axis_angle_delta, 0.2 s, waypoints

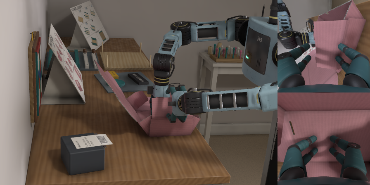R 466 -45 17, 0 0 -100, -6 100 0, 31, tips 19 -25 130, 19 23 130, -19 23 130, -19 -24 130. L 454 118 129, 6 -92 -38, -3 38 -92, 68, tips 19 43 128, 19 -42 127, -19 -43 129, -19 41 127. Base. Camera 814 1454 661, -16 -93 -34, -99 15 6

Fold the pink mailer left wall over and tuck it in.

right position: 0.0 -0.1 -0.8; rotation: 0.53 0.80 0.29 0.3; gripper: 3.7; thumb: 0.0 -0.1 0.1; index: 0.0 0.4 0.1; middle: 0.0 0.4 0.1; ring: 0.0 -0.2 0.1
left position: 0.1 -0.4 -1.6; rotation: 0.88 0.47 0.00 0.7; gripper: 4.5; thumb: 0.0 -1.2 -0.8; index: 0.0 0.9 -0.4; middle: 0.0 1.1 -0.5; ring: 0.0 -0.8 -0.4
base: 0.0 0.0 0.0
